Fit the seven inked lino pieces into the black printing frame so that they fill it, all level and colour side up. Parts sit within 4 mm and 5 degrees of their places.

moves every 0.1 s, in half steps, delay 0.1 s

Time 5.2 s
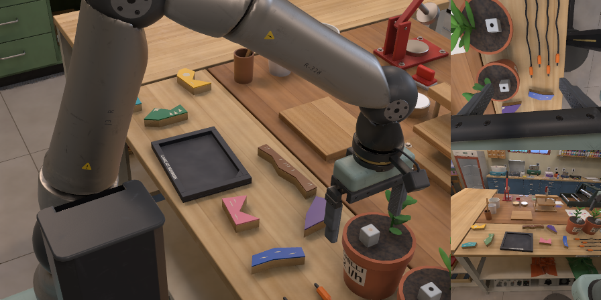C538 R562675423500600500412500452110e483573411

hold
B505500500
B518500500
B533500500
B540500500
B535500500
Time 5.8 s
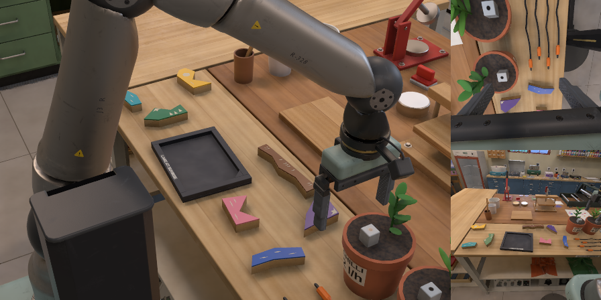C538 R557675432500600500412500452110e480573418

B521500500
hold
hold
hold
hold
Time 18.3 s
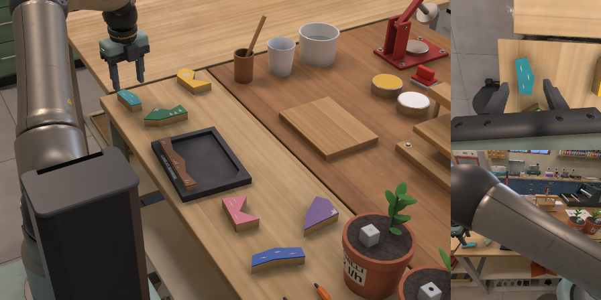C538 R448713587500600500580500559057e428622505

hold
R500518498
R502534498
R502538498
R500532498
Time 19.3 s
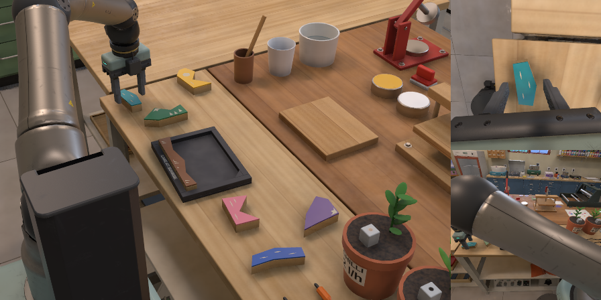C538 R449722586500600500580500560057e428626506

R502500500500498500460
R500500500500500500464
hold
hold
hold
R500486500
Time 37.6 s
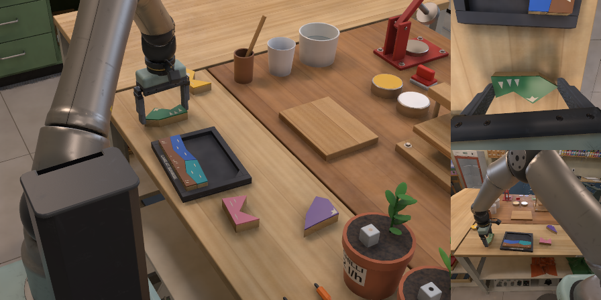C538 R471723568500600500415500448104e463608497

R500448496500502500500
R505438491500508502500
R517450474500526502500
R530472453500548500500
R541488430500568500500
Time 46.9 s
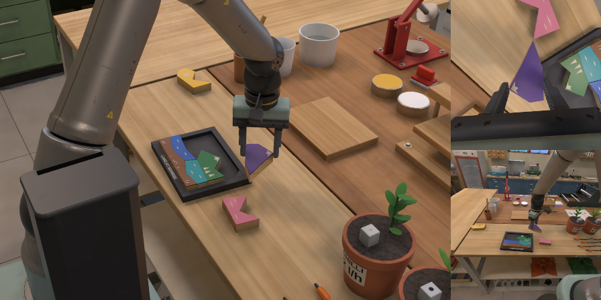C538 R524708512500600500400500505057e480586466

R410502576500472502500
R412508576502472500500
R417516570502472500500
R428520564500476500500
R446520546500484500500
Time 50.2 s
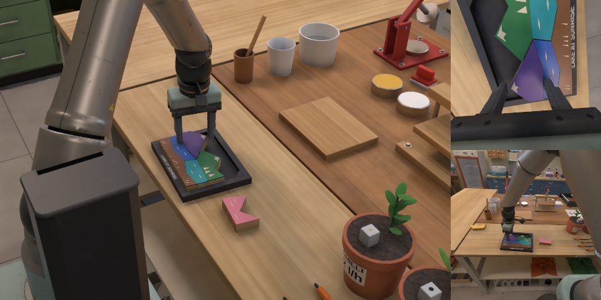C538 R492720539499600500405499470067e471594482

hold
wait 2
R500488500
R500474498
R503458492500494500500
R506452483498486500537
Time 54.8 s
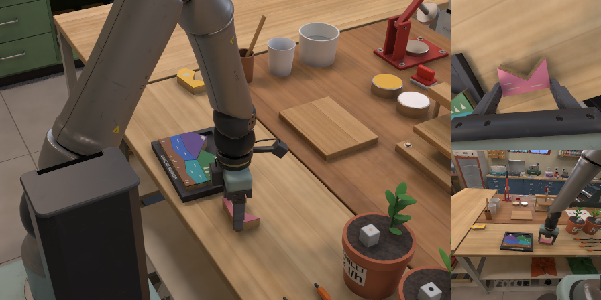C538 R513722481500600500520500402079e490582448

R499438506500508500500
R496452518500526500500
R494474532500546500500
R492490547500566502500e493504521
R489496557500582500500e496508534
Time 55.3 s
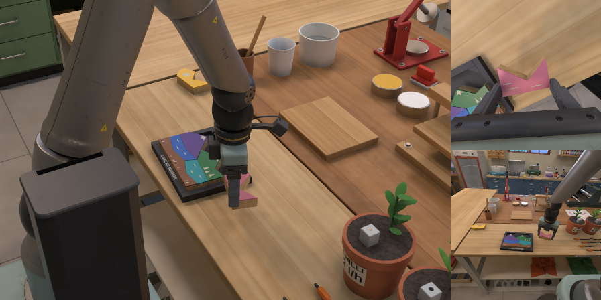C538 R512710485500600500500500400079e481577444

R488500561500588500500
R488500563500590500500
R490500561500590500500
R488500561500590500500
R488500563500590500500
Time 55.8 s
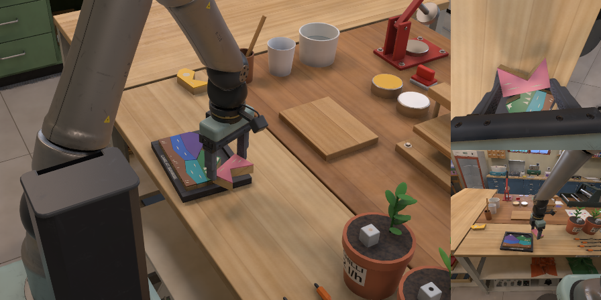C538 R510709502500600500426500433079e478580455

R488500563500590500500
R488500561500590500500
R488498561500590500500
R488500563500590500500
R488500563500590500500
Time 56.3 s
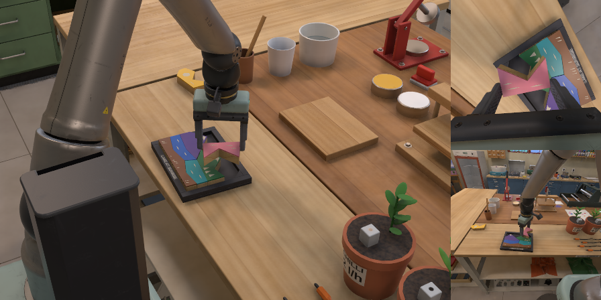C538 R506709520500600500401500515079e472584468

R488502561500590498500
R489508559500590498500
R489516557502584500500
R492522551502574500500
R493520537500554500500
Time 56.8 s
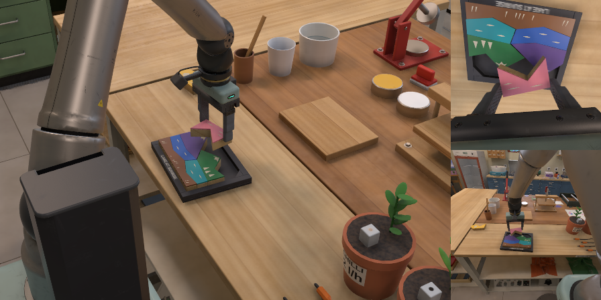C538 R503711537500600500447500585079e465592482

R495514524500534500500
R499506510502516500500
hold
R500498500500500500500
hold
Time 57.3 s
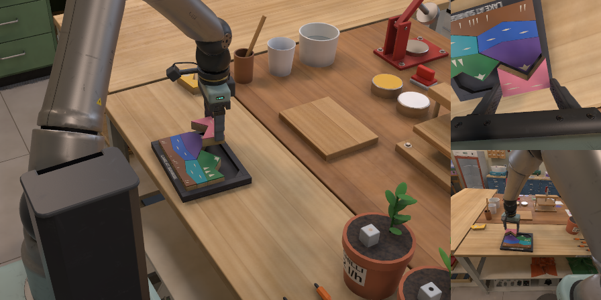C538 R502714542500600501474499596079e462596487

R500500500
R502502498
R500506498498500500500
R500510500
R500510500
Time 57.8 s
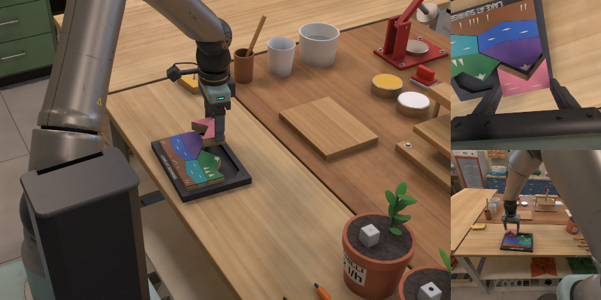C538 R502715542500600500474500596079e462597487

R500512498
R499512496
R498510498
R498506498
R500506500
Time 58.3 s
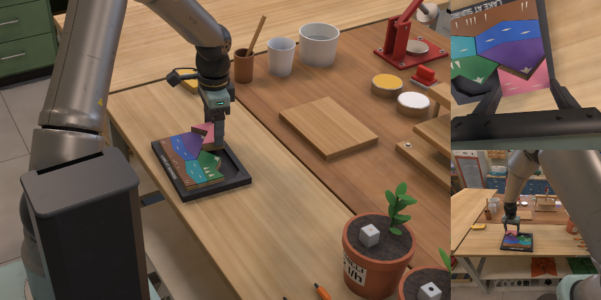C538 R502718542500600499474501596079e462598489

R500508500
R500510500
R500512502
R498510502
R498506502
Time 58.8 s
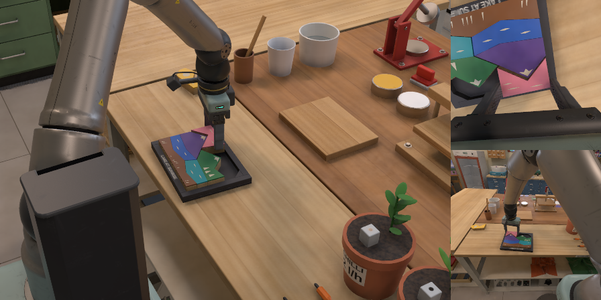C538 R502721542500600499474501596079e463599490

hold
hold
hold
R500500500500500500510
R500500500500502500508
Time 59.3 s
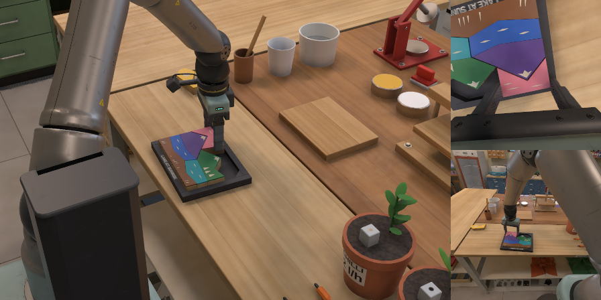C538 R502721542500600499474501596079e463600490

hold
R500500500500500500500
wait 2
R500486500
R500470502
R497452508500496500500
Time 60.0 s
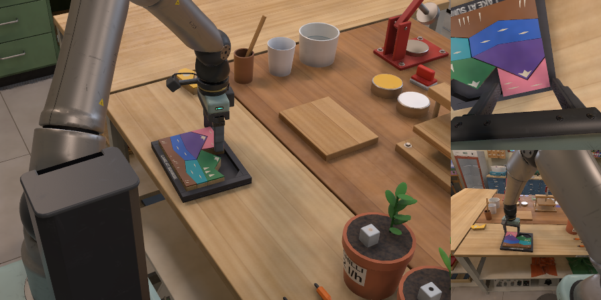C538 R502720542500600499474501597087e463599490

R495442522500488498480
R486454547500474496500
R477474576503462494500
R470492599505450493500
R466498613505440493500
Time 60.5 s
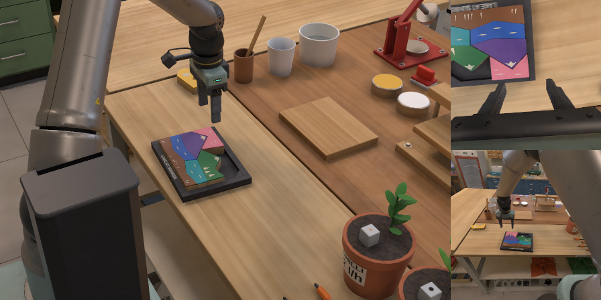C538 R499709553503600501457500590067e459598489

R463500620507438493500
R463502622509438495500
R463504620509438495500
R463506618509440495500
R464514612510442497500
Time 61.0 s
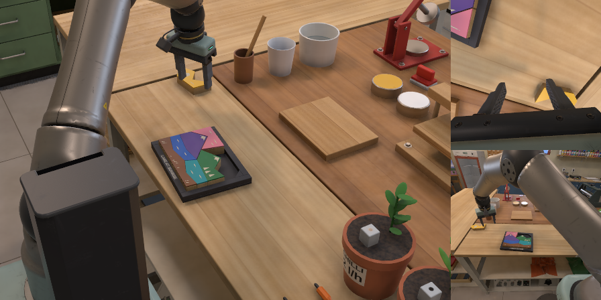C538 R489708586506599510414500550067e460614501

R468522601510448499500
R477522574506464499500
R486516545504478499500
R494506519504488500500
R499502506
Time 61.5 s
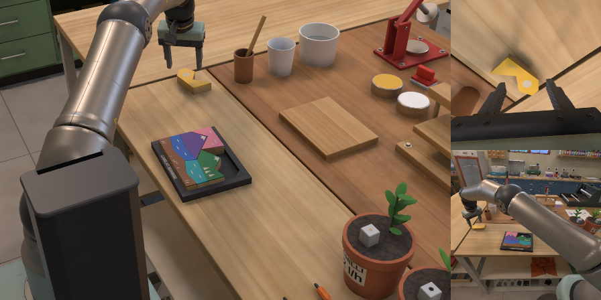C538 R482713609503599517401501511067e463638512

hold
hold
hold
hold
R500508502
R500514502
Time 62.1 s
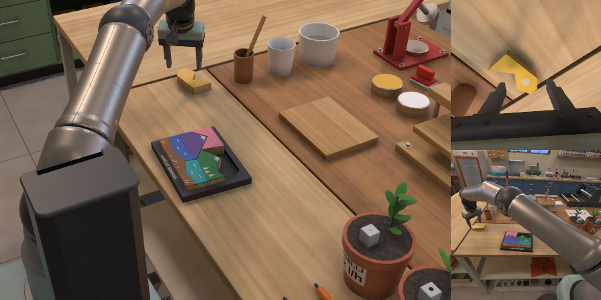C538 R482713610502598518400500510067e463638512

R500522504
R499526506500502500500
R501528506
R500526504
R500518504
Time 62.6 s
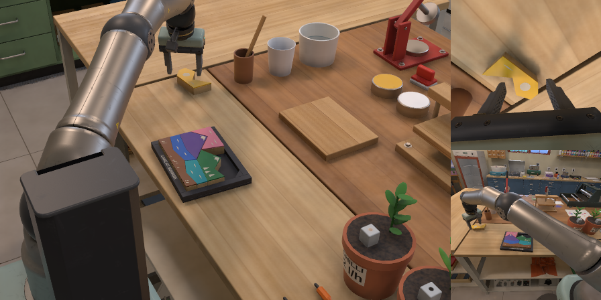C538 R482719611502598518401500511067e464644513

R500512502
hold
hold
R500500500500500500460
R500500500500500500460
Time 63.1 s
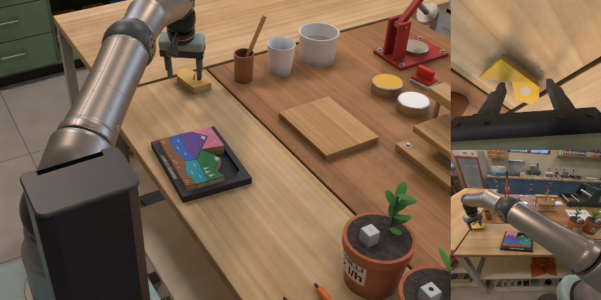C538 R482722611502598518401500511067e464646514

R500500500500500500460
R500500502500500500490
R500500502500500500490
R500500500500500500490
hold
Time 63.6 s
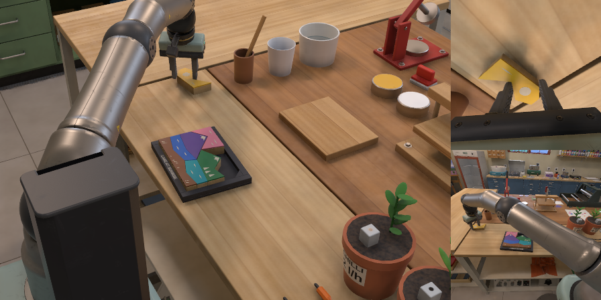C538 R482722612502598518401500511043e464647514

hold
hold
hold
R500486500
R500468500
R500448496500502500500
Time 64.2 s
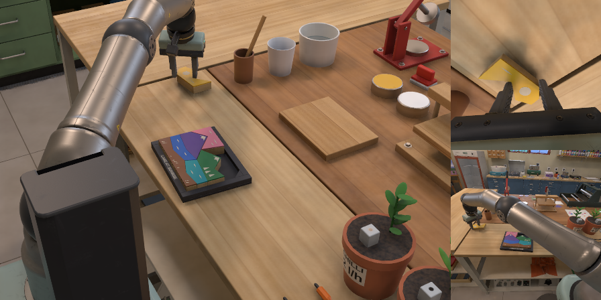C538 R482720612502598518401500511043e464646514

R503438492500508500500
R509450477500526500500
R517472456500546500500
R526488437500566500500
R530496423498580500500
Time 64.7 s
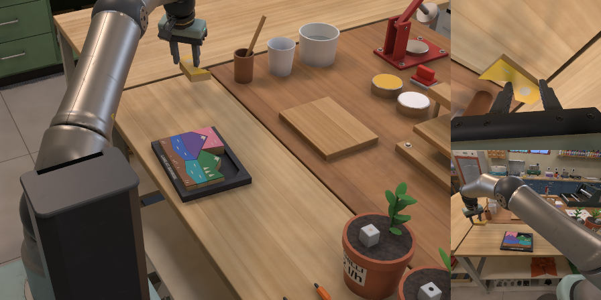C538 R485708604506598517407500537043e462631510

R533498415498586500500
R533498413498588500500
R531500413498588500500
R531500415498588500500
R531500415500590500500
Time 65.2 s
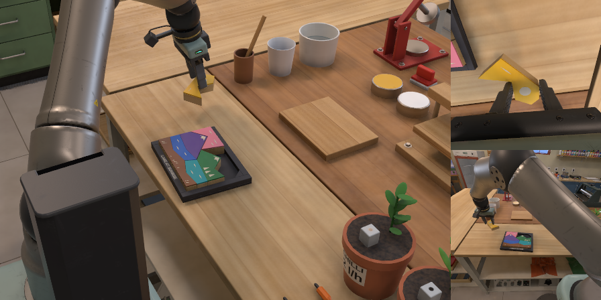C538 R493708580517598506465500594043e453613502

R529500413500590500500
R527500413498588500500
R527500413498588500500
R529500415498588500500
R527498415498588500500
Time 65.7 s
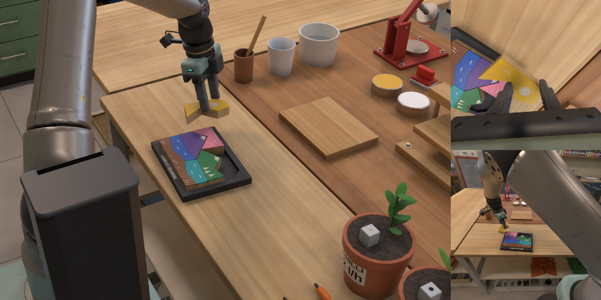C538 R501708556516598492549500587043e446606497

R526500417500588500500
R524500416500588500500
R524502416498588500500
R524508416498588500500
R524516422500582500500
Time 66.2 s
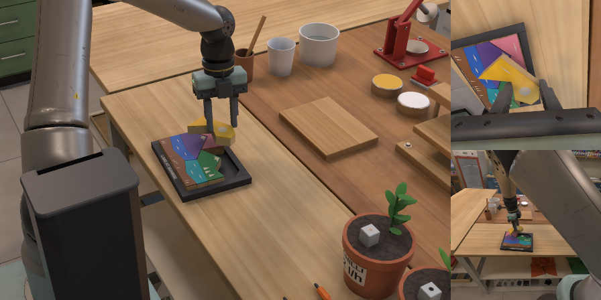C538 R508709532504598482598500519043e445603495

R522522432500572500500
R516520452500552500500
R510514471500532500500
R504506486498516500500
hold
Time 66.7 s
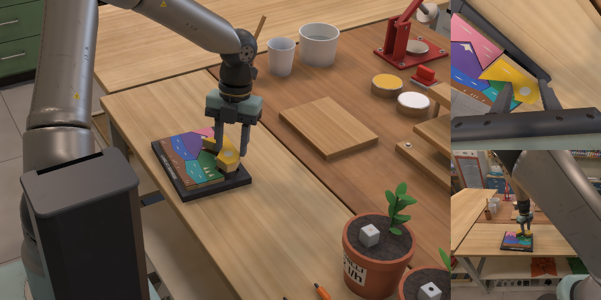C538 R512713518494598483594500467043e448604495

R500500500
hold
hold
R500502500
R500504498502500500500
R500508498
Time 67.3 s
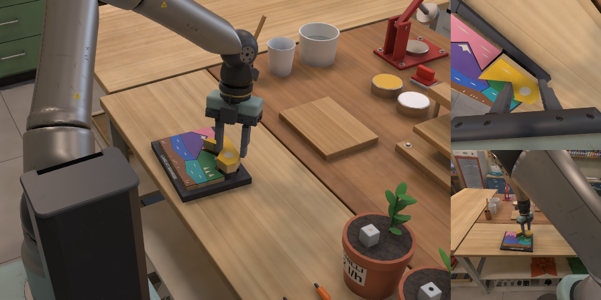C538 R512714518494598483594500467043e449604495

R498512500
R496512501
R496510501
R496508501
R498508502
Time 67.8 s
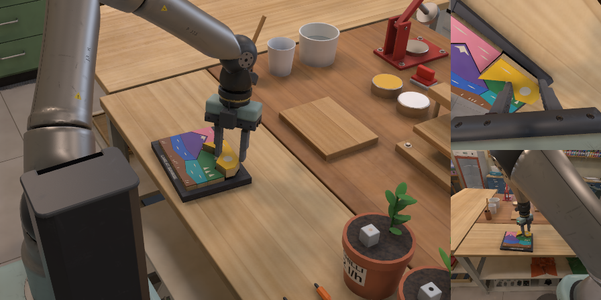C538 R511716518494598483594500467043e449605496

R498506502
R500506500
R500506500
R500506500
R500504500
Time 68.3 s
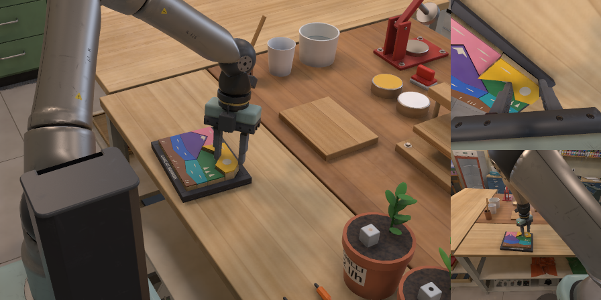C538 R511718518494598483594500467043e449606497

hold
hold
R500500500500500500510
R500500500500498500508
hold
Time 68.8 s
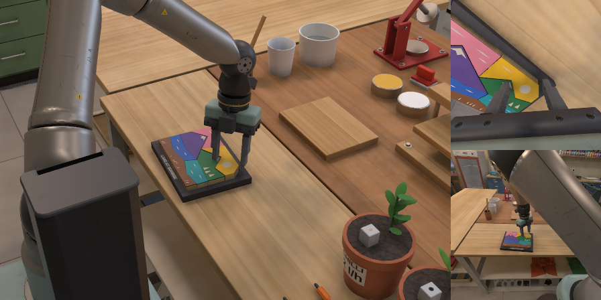C538 R511719518494598484594500467053e449606497

R500500500500500500500
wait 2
R500484498
R500462500
R496434503
R489414511504500499540
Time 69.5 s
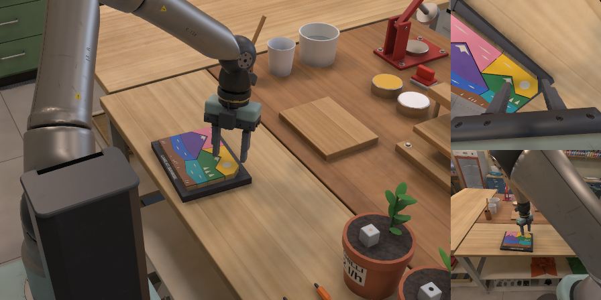C538 R511715518494598484594500467051e448604496

R473406523508500497540
R460410533513500496540
R450432542517500496522
R448456544517500496500
R461480536513500496500
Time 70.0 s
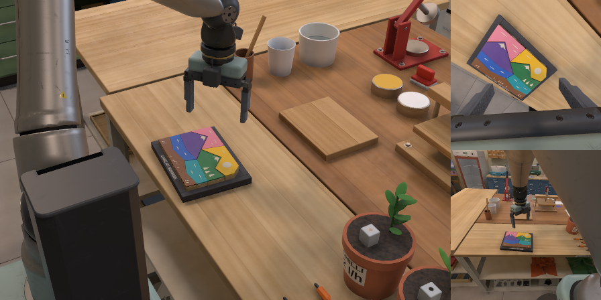C538 R503692525497600494595500467109e439591482

R477494521508500497500
R489500509
hold
hold
hold
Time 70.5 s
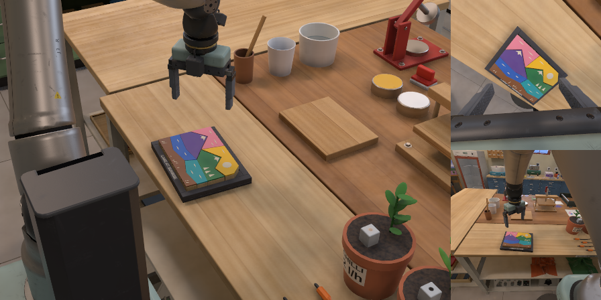C538 R497689531500600500594500467109e435589478

hold
hold
hold
hold
hold
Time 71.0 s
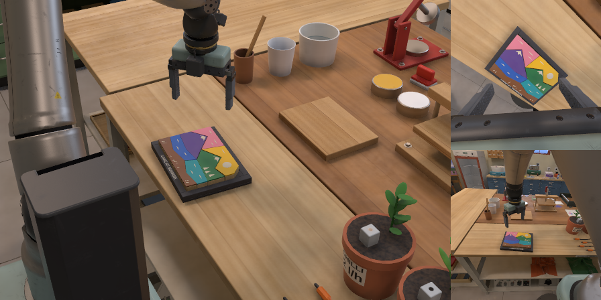C538 R497689531500600500595500467109e435589479

hold
hold
hold
hold
hold
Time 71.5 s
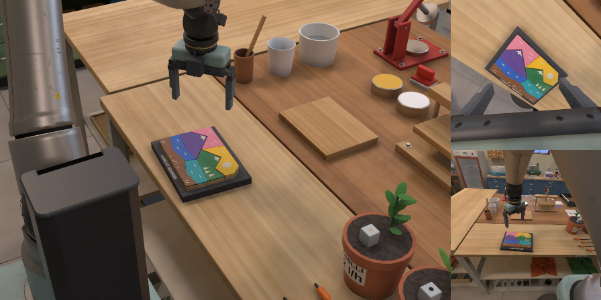C538 R497689531500600500595500467109e435589479

done
